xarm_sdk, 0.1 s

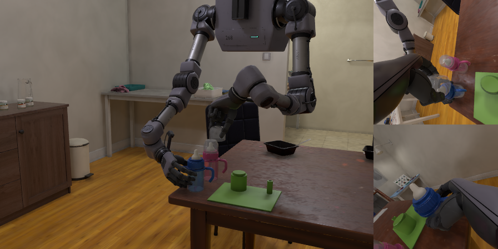R 471 59 62, -40 85 -34, 91 43 0, 52, tips 15 14 124, 24 81 126, 5 82 125, -14 80 122, -34 75 109. L 419 121 208, 32 -18 -93, 49 87 0, 44, tips 14 -16 124, 23 -76 125, 5 -76 125, -12 -43 56, -28 -40 51. Base. Camera 1422 814 475, -75 -63 -19, -64 77 0
right.set_servo_cartesian([470.9, 59.1, 62.5, -179.2, -70.0, 114.4])
right.set_gripper_position(464)
right.move_thumb(15.4, 13.8, 124.2)
right.move_index(23.6, 80.9, 125.5)
right.move_middle(5.0, 81.6, 124.9)
right.move_ring(-13.8, 80.5, 121.8)
right.move_little(-34.0, 75.4, 109.4)
left.set_servo_cartesian([419.3, 120.7, 208.2, -179.9, 21.9, 150.6])
left.set_gripper_position(393)
left.move_thumb(14.4, -16.3, 124.2)
left.move_index(23.1, -75.6, 125.3)
left.move_middle(5.0, -75.9, 125.2)
left.move_ring(-11.8, -42.8, 56.0)
left.move_little(-27.7, -40.0, 51.2)
base.move(0.0, 0.0, 0.0)

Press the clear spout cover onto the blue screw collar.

right.set_servo_cartesian([471.2, 59.3, 62.5, -179.3, -70.0, 114.5])
right.set_gripper_position(334)
right.move_thumb(18.1, 42.8, 118.2)
right.move_index(24.5, 65.7, 123.5)
right.move_middle(5.0, 72.3, 123.5)
right.move_ring(-16.8, 77.5, 121.7)
right.move_little(-34.3, 75.7, 109.4)
left.set_servo_cartesian([450.7, 84.4, 220.1, -180.0, 22.2, 154.8])
left.set_gripper_position(264)
left.move_thumb(19.3, -58.0, 109.4)
left.move_index(21.2, -54.6, 120.3)
left.move_middle(5.0, -52.7, 117.2)
left.move_ring(-11.7, -42.9, 56.0)
left.move_little(-27.5, -40.1, 51.2)
